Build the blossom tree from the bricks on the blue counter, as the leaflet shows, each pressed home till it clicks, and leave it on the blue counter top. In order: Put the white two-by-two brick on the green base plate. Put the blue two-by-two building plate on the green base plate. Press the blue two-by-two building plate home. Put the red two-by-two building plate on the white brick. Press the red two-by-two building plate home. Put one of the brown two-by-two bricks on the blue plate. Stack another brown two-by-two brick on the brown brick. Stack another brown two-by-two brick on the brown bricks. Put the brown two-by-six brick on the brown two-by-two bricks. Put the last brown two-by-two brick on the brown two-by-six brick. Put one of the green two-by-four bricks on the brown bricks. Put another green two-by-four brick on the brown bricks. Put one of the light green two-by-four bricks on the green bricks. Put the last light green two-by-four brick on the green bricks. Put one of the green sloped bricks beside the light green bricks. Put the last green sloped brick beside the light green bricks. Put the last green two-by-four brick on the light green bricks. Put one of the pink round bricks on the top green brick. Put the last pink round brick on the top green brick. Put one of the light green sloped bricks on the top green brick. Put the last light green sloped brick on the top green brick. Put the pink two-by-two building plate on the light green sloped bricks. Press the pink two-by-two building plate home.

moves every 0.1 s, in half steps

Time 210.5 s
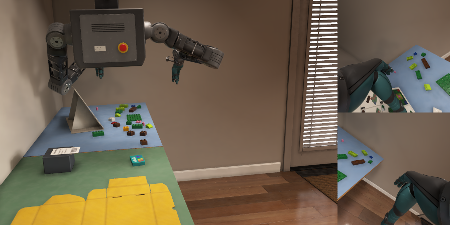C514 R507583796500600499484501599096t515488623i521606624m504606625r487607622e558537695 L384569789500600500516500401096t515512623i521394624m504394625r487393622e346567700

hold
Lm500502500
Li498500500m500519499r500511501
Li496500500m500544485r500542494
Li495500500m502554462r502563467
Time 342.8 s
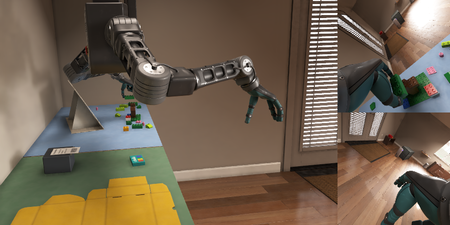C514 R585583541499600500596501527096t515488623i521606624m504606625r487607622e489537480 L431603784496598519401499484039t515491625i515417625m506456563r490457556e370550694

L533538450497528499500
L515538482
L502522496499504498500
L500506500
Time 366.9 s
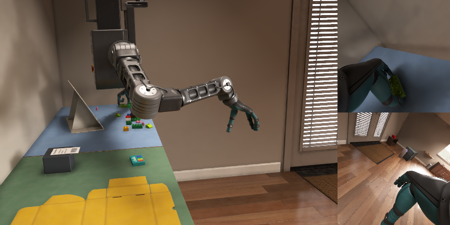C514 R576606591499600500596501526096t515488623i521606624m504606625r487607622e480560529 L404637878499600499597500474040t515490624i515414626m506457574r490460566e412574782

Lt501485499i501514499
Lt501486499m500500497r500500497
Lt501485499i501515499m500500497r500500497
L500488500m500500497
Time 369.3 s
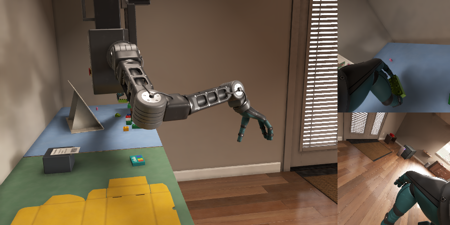C514 R581606558499600500596501526096t515488623i521606624m504606625r487607622e485560497 L409620845499600499597500474038t515489624i515415625m506456563r490457556e412573750

hold
hold
hold
hold
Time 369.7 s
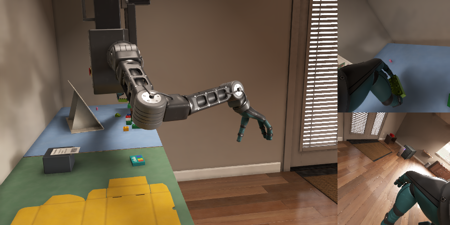C514 R581606558499600500596501526096t515488623i521606624m504606625r487607622e485560497 L409619846499600499597501474038t515489624i515415625m506456563r490457556e412573750

hold
hold
hold
hold
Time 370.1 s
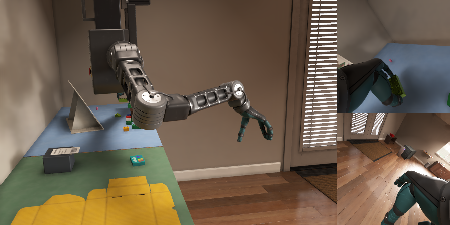C514 R581606558499600500596501526096t515488623i521606624m504606625r487607622e485560497 L409619845499600499597500474038t515489624i515415625m506456563r490457556e412573750

B500498498
B499489490
B497474478
B496457464
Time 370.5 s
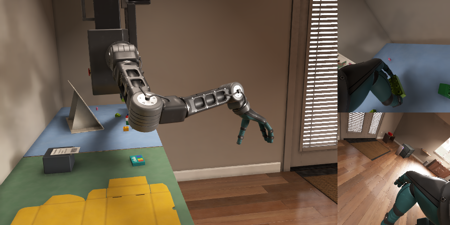C514 R579606548499600500597501523096t515488623i521606624m504606625r487607622e483560492 L419618841499600500595501470038t515489624i515415625m506456563r490457556e416573746

B496446455
B497441450
B499444453
B501453460
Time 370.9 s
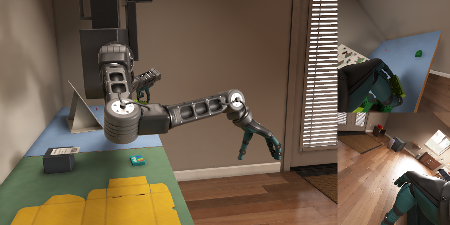C514 R573606505499600500600501510096t515488623i521606624m504606625r487607622e469560464 L452619817499600499591501458038t515489624i515415625m506456563r490457556e437573725

B502468472
B502485486
hold
hold
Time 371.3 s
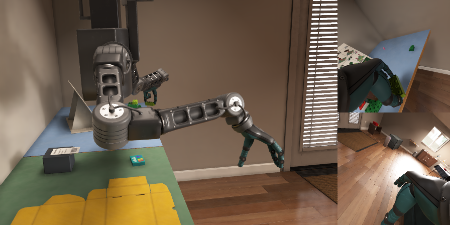C514 R571606494499600500600501506096t515488623i521606624m504606625r487607622e464560454 L462619810499600500589501454038t515489624i515415625m506456563r490457556e445573717

hold
hold
hold
hold
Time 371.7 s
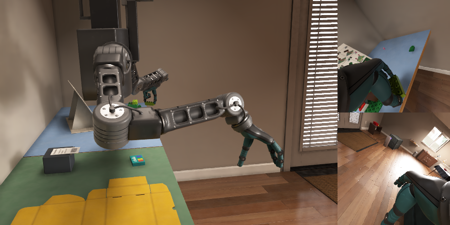C514 R571606495499600500600501506096t515488623i521606624m504606625r487607622e464560455 L462619811499600500589500455038t515489624i515415625m506456563r490457556e445573717

hold
hold
L495476496500512500500
L488452491500526500500
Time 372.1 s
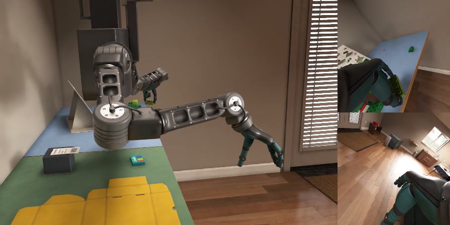C514 R571606495499600500600501506096t515488623i521606624m504606625r487607622e464560455 L461616811499600500587501450038t515489624i515415625m506456563r490457556e444573717

L469434477500544500500
L450432460499558498500
L430438447499566498500
L420450441499570498500
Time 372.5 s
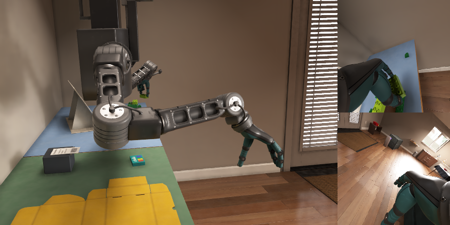C514 R571606495499600500600501506096t515488623i521606624m504606625r487607622e464560455 L451603802500600500560500420038t515489624i515415625m506456563r490457556e425580708

L417462436500572500500e386524417
L415472433500572500500e393514413
L416490434500566500500
L425508442499556498500
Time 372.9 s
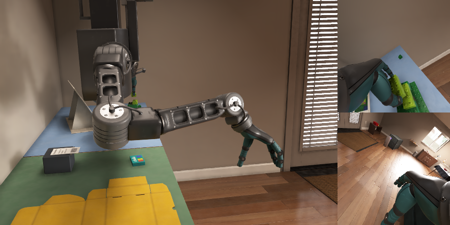C514 R570606495499600500600501506096t515488623i521606624m504606625r487607622e464560455 L434599789500600500517500401038t515489624i515415625m506456563r490457556e405584690

L452526464499536498500
L479534485499518498500
L499526498
hold
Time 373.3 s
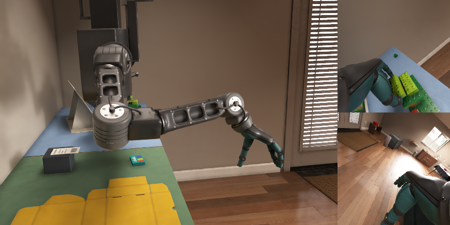C514 R571606495499600500600501506096t515488623i521606624m504606625r487607622e464560455 L430604786501600500504500400038t515489624i515415625m506456563r490457556e400585681

L500502500
hold
hold
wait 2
L499508503499500503500
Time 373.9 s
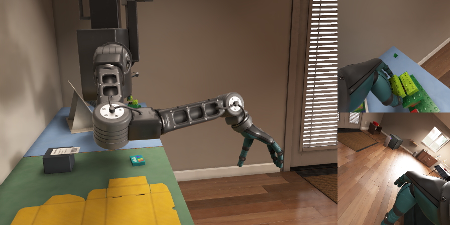C514 R571606495499600500600501506096t515488623i521606624m504606625r487607622e464560455 L430604786501600500505500400038t515489624i515415625m506456563r490457556e400585681

L499518503
L499526503
L501526502
L502520503
